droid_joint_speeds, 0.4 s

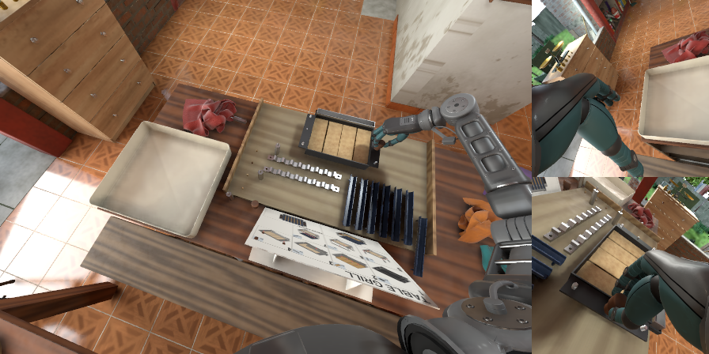R joints 12 65 -9 73 103 -77 -76, 478 -535 940, 0 4 -100, 52 86 3, 18, tips 16 29 124, 24 61 125, 5 63 125, -10 44 56. L joints 1 66 37 120 72 -98 15, 422 475 1226, 0 0 -100, -100 0 0, 96, tips 15 12 123, 21 -106 124, 4 -106 125, -13 -107 122. Torso joints 503. Base. Head -15 68. Camera 215 -15 1562, 36 -10 -93, -26 -97 0

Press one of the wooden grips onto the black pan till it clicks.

[0.02, 0.06, -0.02, 0.02, 0.05, -0.01, 0.03, 0.96, -0.004, -0.061, 0.033, 0.005, 0.031, 0.015, 0.001, 0.035, 0.020, 0.000, 0.000, 0.000, -0.01, -0.01, 0.00, 0.01, -0.01, 0.01, 0.00, 0.00, 0.000, 0.000, 0.000, 0.000, 0.000, 0.000, 0.000, 0.000, 0.000, 0.000, 0.000, 0.000, 0.004, 0.000, 0.000, 0.000, 0.00, 0.00]
